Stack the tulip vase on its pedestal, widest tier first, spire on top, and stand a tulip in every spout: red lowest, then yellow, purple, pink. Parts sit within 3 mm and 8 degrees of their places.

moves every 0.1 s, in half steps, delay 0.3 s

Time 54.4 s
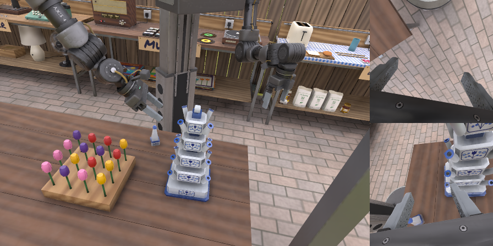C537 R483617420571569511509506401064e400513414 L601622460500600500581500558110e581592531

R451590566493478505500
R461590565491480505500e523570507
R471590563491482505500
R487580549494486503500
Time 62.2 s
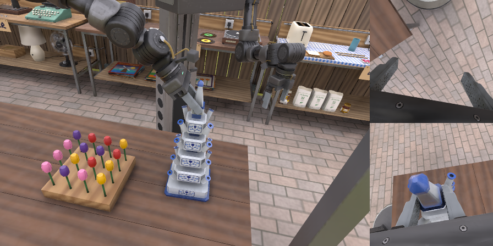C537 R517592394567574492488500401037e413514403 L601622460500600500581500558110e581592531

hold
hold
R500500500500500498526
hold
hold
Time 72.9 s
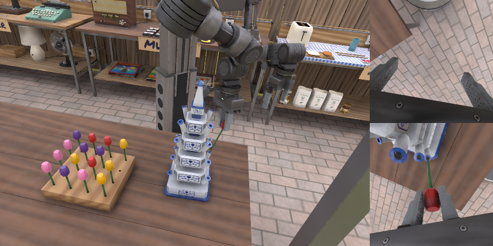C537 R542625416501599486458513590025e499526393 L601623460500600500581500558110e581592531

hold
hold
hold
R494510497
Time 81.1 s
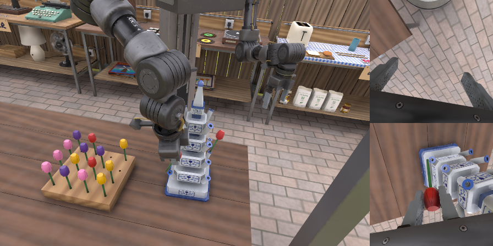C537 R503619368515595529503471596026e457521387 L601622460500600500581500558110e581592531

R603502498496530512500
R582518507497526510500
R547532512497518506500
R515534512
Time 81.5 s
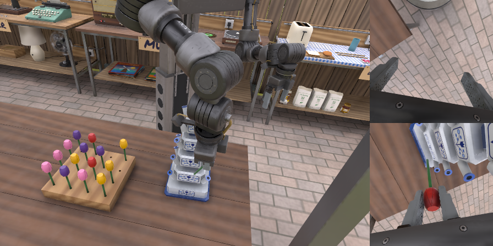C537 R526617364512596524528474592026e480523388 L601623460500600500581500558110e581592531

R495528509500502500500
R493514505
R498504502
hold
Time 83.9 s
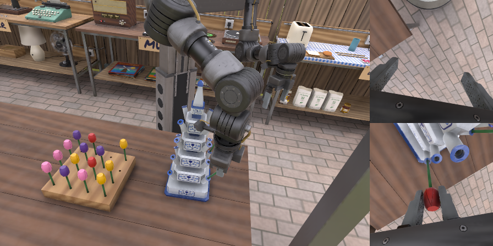C537 R535627367510597522541476588026e492531392 L601622460500600500581500558110e581592531

R500502502
R497512506
R492524511e488508500
R488530513
R488528513
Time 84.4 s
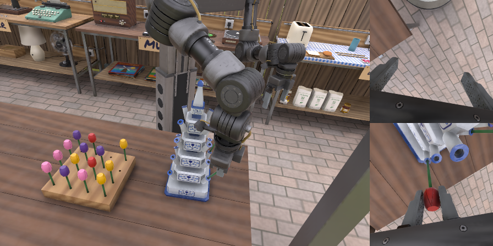C537 R535628368509597522541476588026e493531393 L601622460500600500581500558110e581592531

R491522509
R495514505500500500517
R497506504
R500502502
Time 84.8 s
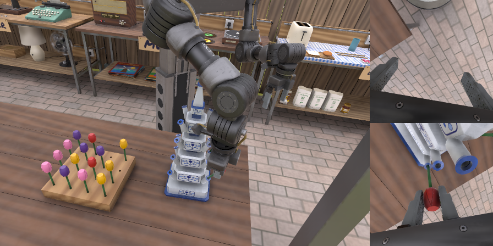C537 R533633370509597522541476588026e491533393 L601623460500600500581500558110e581592531

hold
R500496498
R501476492
R496454485500496498500
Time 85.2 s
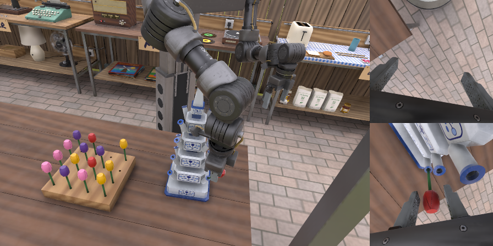C537 R533635370509597522541476588043e490534393 L601623460500600500581500558110e581592531

R472446480499488494500
R440456480499478490500
R411482484502470486500
R396506492502466484500
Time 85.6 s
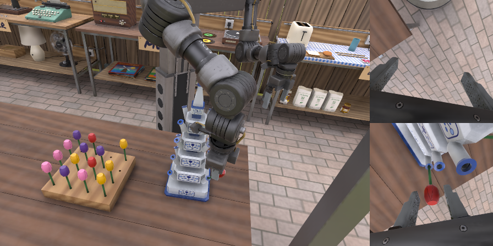C537 R532629369510597522539476589043e489531392 L601623460500600500581500558110e581592531

R389522499502464484500
R391520502500464484500
R390516506498464484500
R388512509498464484500
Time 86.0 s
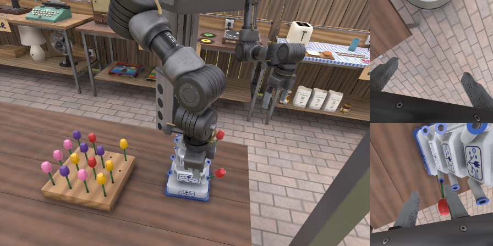C537 R515626366514596525518473595043e472527388 L601622460500600500581500558110e581592531

R390510512496464483500e410484512
R387508513496464481500e413480515
R389506517494466481500
R388504519494466483500
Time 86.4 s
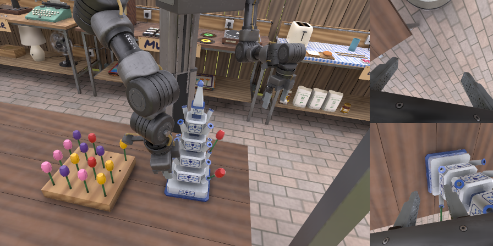C537 R493630368518594528491473596043e454527389 L601623460500600500581500558110e581592531

R390502524492466483500
R391502528492466483500
R393502530490466483500
R395500532490466483500
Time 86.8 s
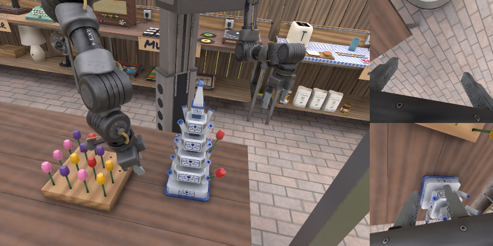C537 R471631371523593529466480592043e437523393 L601623460500600500581500558110e581592531

R395498534490466483500
R398498537488466482500
R408506536488470484500
R419518534490474487500
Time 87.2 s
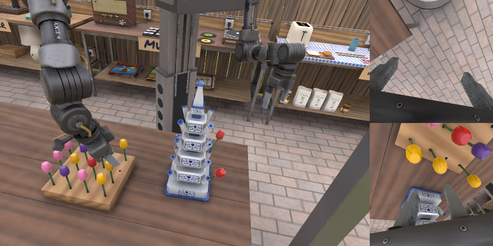C537 R450631378527592529444491582043e422520399 L601623460500600500581500558110e581592531

R449532519493482491500
R475536509
R496526501
hold
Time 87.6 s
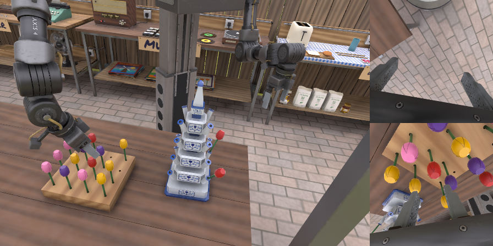C537 R433633385531591528428503570043e411518406 L600622460500600500581500558110e581592531

hold
hold
hold
R500504500
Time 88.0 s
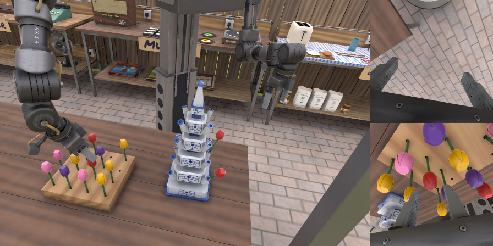C537 R431638385531591528427505568043e412521406 L601623460500600500581500558110e581592531

R500524498
R502546498500498500500
R502552498
R502544498
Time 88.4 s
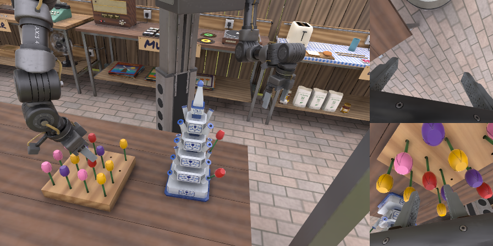C537 R431638385531591528427505568043e412522406 L601622460500600500581500558110e581592531

R500526500
hold
hold
R500498500500500500479
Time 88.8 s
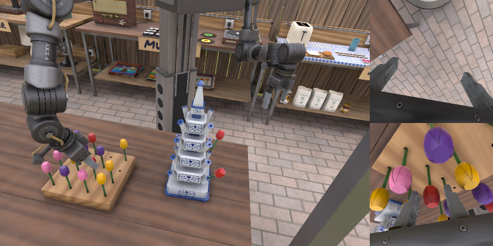C537 R432647385531591528426504567043e417529405 L601623460500600500581500558110e581592531

hold
hold
hold
R502500500
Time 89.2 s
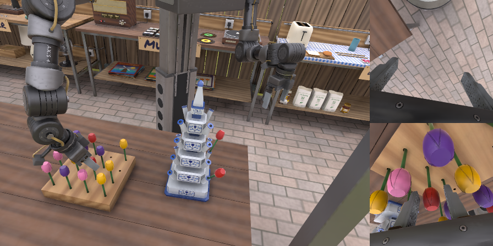C537 R431648385531591528426504567042e418531405 L601622460500600500581500558110e581592531

hold
R502496500500500500494
R500478500
R498456502
R496430503
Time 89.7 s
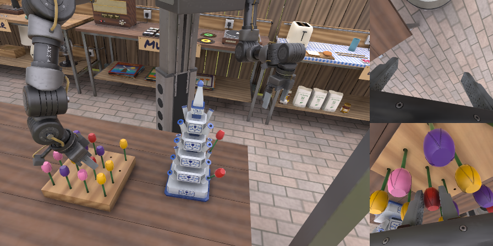C537 R431648385531591528426504567026e418531405 L601622460500600500581500558110e581592531

R497410506
R501392506
R507384511500502498500
R520384519499502494500
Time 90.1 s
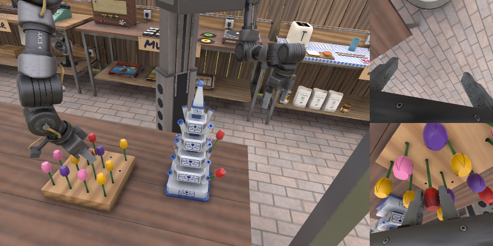C537 R431638385531591528426504567026e413524406 L601623460500600500581500558110e581592531

R537396527495502489500
R565438541492504483500
R588484552491506479500
R603518556491508477500
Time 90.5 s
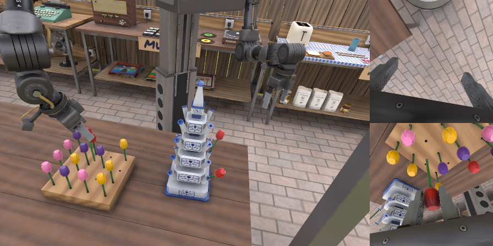C537 R433616387533591526427507568026e401509413 L601623460500600500581500558110e581592531

R607532557489512478500
R607534559488520480500
R605530562488526482500
R598516568488530484500
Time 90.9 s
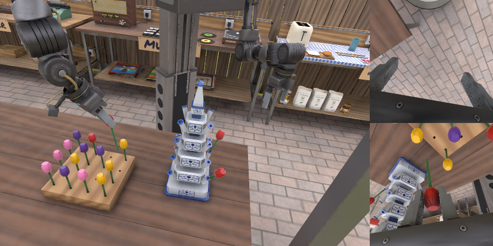C537 R450613397546587519432521570026e394505420 L601622460500600500581500558110e581592531

R595504573488530484500
R592494579488530484500
R588494578488526484500
R580510563492522487500
